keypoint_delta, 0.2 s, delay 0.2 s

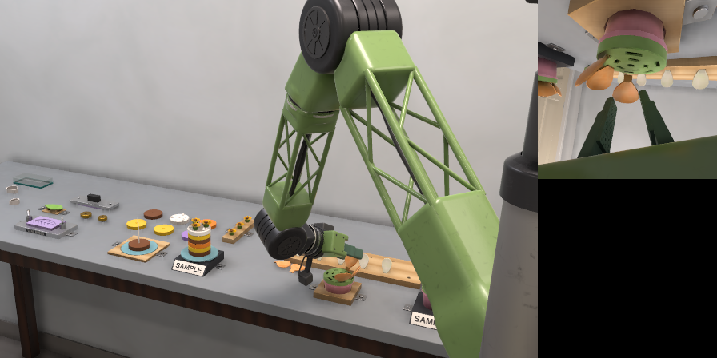R 203 612 1268, 71 46 53, -69 33 64, 37. Base. Camera 695, 1 32 95, 100 -2 0

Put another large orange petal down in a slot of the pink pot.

R500509499496501504503498498 B500500500
